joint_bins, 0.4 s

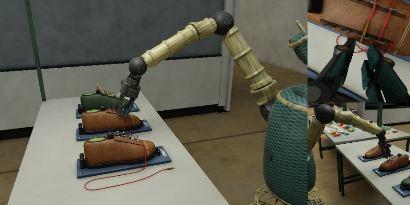R joints 152 17 18 94 -31 -44 101, 846 -211 945, 35 6 -94, -91 -20 -35, 22. Torso joints 367. Camera 767 969 1426, -6 -94 -35, -100 7 -1

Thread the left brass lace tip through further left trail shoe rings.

125 128 128 126 128 129 127 32 128
